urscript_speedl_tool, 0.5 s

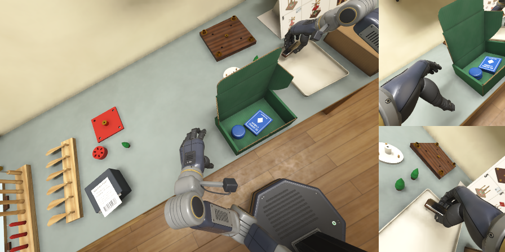R 332 630 572, 0 100 0, -62 0 78, 23, tips 16 27 125, 21 64 126, 4 65 125, -13 64 122, -28 60 109. L -43 557 131, 23 93 30, 20 25 -95, 96, tips 16 12 123, 21 -106 124, 4 -106 125, -13 -107 122, -28 -103 103. Base. Camera 1484, -17 92 35, 98 18 0

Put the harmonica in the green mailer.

speedl(in_tool([0.035, -0.034, -0.043, 0.00, 0.00, 0.00]), a=5) # right
rq_move(233) # right
set_thumb([-0.002, -0.001, 0.001]) # right
set_index([0.000, 0.000, 0.000]) # right
set_middle([0.000, 0.000, 0.000]) # right
set_ring([0.000, 0.000, 0.000]) # right
set_little([0.000, 0.000, 0.000]) # right
speedl(in_tool([0.000, -0.001, 0.001, 0.00, 0.00, 0.00]), a=5) # left
rq_move(0) # left
set_thumb([0.000, 0.000, 0.000]) # left
set_index([0.000, 0.000, 0.000]) # left
set_middle([0.000, 0.000, 0.000]) # left
set_ring([0.000, 0.000, 0.000]) # left
set_little([0.000, 0.000, 0.000]) # left
set_base([0.000, 0.000, 0.000])
